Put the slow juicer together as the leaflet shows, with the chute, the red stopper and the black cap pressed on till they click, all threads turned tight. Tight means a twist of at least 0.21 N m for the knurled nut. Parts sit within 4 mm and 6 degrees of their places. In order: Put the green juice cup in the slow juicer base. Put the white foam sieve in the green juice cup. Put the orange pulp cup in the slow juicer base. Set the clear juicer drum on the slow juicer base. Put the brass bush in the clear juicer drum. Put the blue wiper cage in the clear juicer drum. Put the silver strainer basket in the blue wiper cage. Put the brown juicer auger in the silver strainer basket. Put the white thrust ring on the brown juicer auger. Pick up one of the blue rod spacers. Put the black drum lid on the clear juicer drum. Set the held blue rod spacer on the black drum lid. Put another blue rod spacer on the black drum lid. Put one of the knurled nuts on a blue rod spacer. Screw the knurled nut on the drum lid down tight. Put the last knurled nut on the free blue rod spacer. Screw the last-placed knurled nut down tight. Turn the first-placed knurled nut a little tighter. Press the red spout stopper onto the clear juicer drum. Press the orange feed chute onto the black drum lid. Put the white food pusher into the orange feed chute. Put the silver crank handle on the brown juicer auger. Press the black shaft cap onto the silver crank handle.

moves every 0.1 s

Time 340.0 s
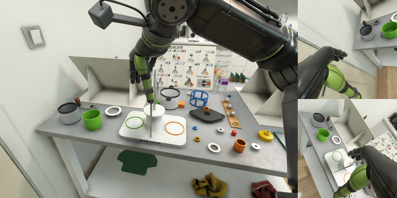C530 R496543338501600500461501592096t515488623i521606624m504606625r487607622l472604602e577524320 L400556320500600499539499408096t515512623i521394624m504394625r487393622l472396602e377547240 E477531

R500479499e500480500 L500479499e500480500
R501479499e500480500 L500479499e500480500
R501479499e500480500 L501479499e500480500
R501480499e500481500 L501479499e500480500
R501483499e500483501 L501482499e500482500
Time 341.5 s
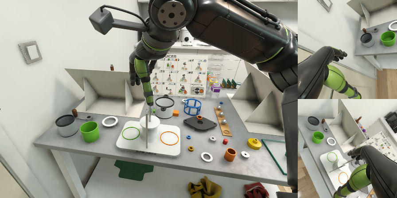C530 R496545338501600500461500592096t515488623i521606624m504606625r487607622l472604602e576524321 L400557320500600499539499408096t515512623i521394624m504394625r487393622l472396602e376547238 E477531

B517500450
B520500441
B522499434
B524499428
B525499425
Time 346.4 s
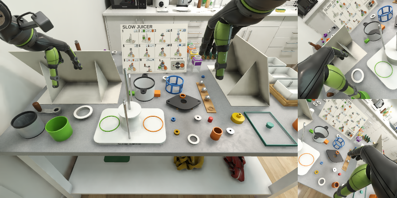C541 R539541333500600499499501600096t515488623i521606624m504606625r487607622l472604602e607520285 L436562351504600496478497402096t515510624i523397625m506397625r490460567l479461560e382551279 E500541

L481523493497518496500
L481523493498518496500
L481522493498518496500
L482523492498518496500
L482523492498518496500
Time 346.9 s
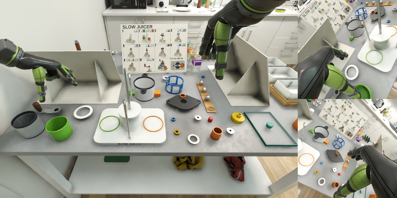C541 R539541333500600499499501600096t515488623i521606624m504606625r487607622l472604602e607520286 L425577347509599488444496418096t515510624i523397625m506397625r490460567l479461560e377558271 E500541

L482523493497518496500
L482523493497518496500
L482523493498519496500
L482523492498518496500
L484523493498517497500
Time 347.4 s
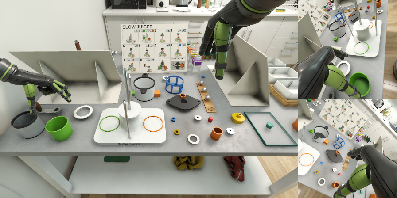C541 R539541333500600499499501600096t515488623i521606624m504606625r487607622l472604602e607520286 L415590343512597480419498441096t515510624i523397625m506397625r490460567l479461560e377563270 E500541

L489524495498512498500
L495524497499506499500e501504501
L500516498
hold
L501499499
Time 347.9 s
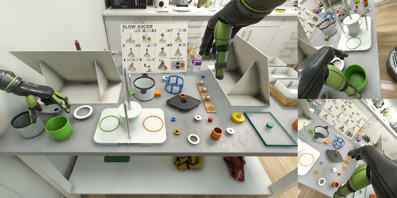C541 R539541333501600499499501600096t515488623i521606624m504606625r487607622l472604602e607520286 L412599341512596477413499451096t515510624i523397625m506397625r490460567l479461560e378565270 E500541

hold
hold
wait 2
L502497498
hold
hold
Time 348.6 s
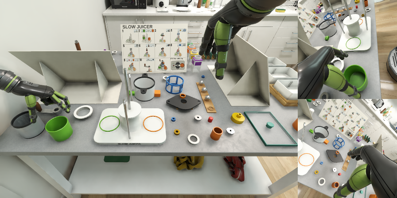C541 R539541333501600499499501600096t515488623i521606624m504606625r487607622l472604602e607520286 L412599341512597477413499451096t515510624i523397625m506397625r490460567l479461560e377565270 E500541

hold
L501508499
L501517499
L501521499
L501521500
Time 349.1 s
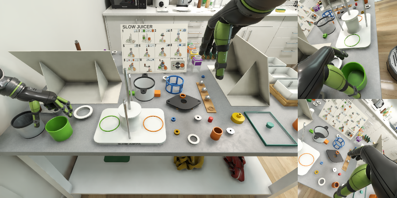C541 R539541333501600499499501600096t515488623i521606624m504606625r487607622l472604602e607520286 L412606341512596477413499451096t515510624i523397625m506397625r490460567l479461560e377567270 E500541

L501520499
L501518499501499500500
L501510499
L500502499
hold
hold
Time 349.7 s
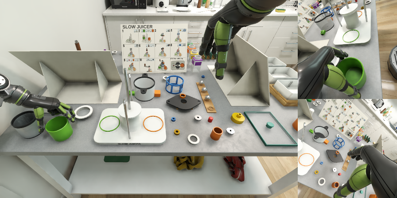C541 R539541333501600499499501600096t515488623i521606624m504606625r487607622l472604602e607520286 L412613341513597477413500450096t515510624i523397625m506397625r490460567l479461560e378569269 E500541

Lt500494501i500503500m500505500
Li500503500
Lm500505500
Lt500498500m500505500
Lt500503500i501493498m500505500
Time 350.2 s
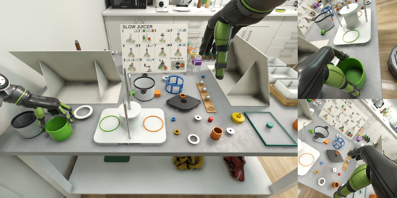C541 R539541333501600499499501600096t515488623i521606624m504606625r487607622l472604602e607520286 L412613341513597477413500450085t515504625i523404627m506404625r490460567l479461560e378569269 E500541

Lt500504499m500505500
Lm501505500
Li500496499m501505500
Lm500505500
Lm500505500
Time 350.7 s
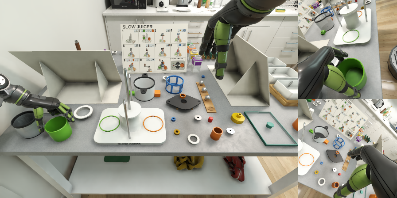C541 R539541333501600499499501600096t515488623i521606624m504606625r487607622l472604602e607520286 L412613341513597477413500450089t515508624i524397625m506412625r490460567l479461560e378569269 E500541

Lm500505500
Lm500505500
Lm500505500
Lm500505500
Lt500494502i500502501m500501500r500500499
Lt500488502i500504501m500502499r500500497l500499498
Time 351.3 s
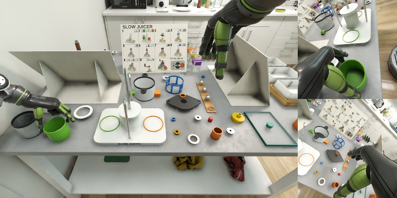C541 R539541333501600499499501600096t515488623i521606624m504606625r487607622l472604602e607520286 L412613341513597477413500450087t515509624i524397625m506417626r490460566l479461560e378569269 E500541

Lt500484503i500506502m500504499l501500497
Lt500487502m500507499r500500497l501499497
Lt499492501m500510498r500500497l501499497
Lm500511498r500500497
Lr500500497l500500498
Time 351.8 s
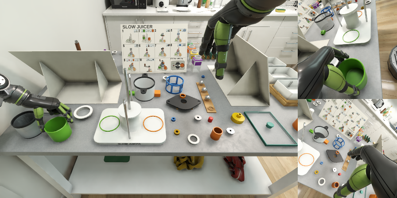C541 R539541333501600499499501600096t515488623i521606624m504606625r487607622l472604602e607520286 L412613341513597477413500450079t515503625i524403627m506415625r490460561l479460555e378569269 E500541

R501500499500499500500 L501496499r500500497l500500498
R501501497500495500500 L501484499
R502503495500491500500 L501470499m500509499r500499497l500499498
R503505494500486500500 L501458499
R503506493500483500500 L503450500500499500500
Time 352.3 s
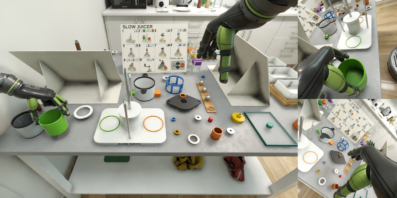C541 R539543331501600499483501599096t515488623i521606624m504606625r487607622l472604602e610523285 L412599342513597478413500450079t515503625i524403627m507415625r490459557l479459552e377566270 E500541

R502506493500482501500 L510448501500497500500r499499499l500499499
R502507493500482501500 L518453503500493500500e502484508
R502506493500482500500 L529467506500488500500
R502506492500482500500 L537481508500484500500r500499499
R502507492500482500500 L541492508500483500500
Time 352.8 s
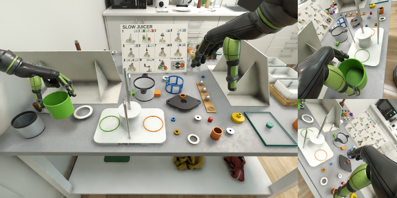C541 R539547328501600500451501587096t515488623i521606624m504606625r487607622l472604602e615530282 L425582345516597480425499434079t515503625i524403627m507415625r490458556l478458551e378560273 E500541

R502507493500482500500 L542497508500482500500
R501506493500482500500e507509495 L542499508500482499500
R502506493500482501500 L542498508501482499500
R502506493500483500500 L542498508501482500500
R502506493500484500500 L541500508500482500500e510496515
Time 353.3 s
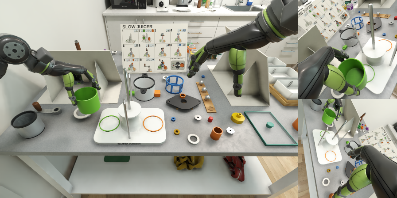C541 R540551325501600500425501566096t515488623i521606624m504606625r487607622l472604602e619535280 L448582350521597487451499413079t515503625i524403627m507415625r490457556l478458551e381561278 E500541

R501504494500487500500 L536510507500484500500
R500503495500490500500 L530521506501487500500
L517535503500492500500
L505542500
L500538498
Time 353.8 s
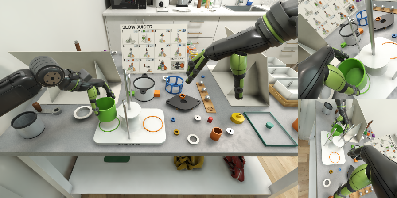C541 R540553323501600500418501557096t515488623i521606624m504606625r487607622l472604602e620538280 L458599353523597491466499406079t515503625i524403627m507415625r490457556l478458551e385565282 E500541

R500499499 L499527498
L500513499
L500504499
hold
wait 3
R500499498 L499498499
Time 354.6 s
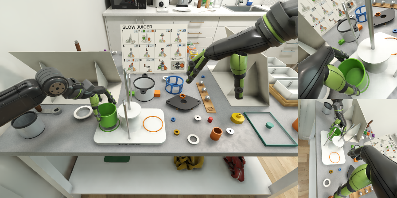C541 R540553324501600500418501557096t515488623i521606624m504606625r487607622l472604602e620538280 L458604353523597491466499406079t515503625i524403627m507415625r490457556l478458551e385568281 E500541

R500498497
hold
hold
hold
L500501500501500499500
L500504500
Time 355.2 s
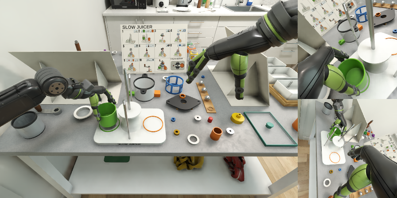C541 R540553323501600500418501557096t515488623i521606624m504606625r487607622l472604602e620538280 L458604353524597491466500406079t515503625i524403627m507415625r490457556l478458551e384569281 E500541

L499508499501500500500
L500511499
L500509499
L500506499
hold
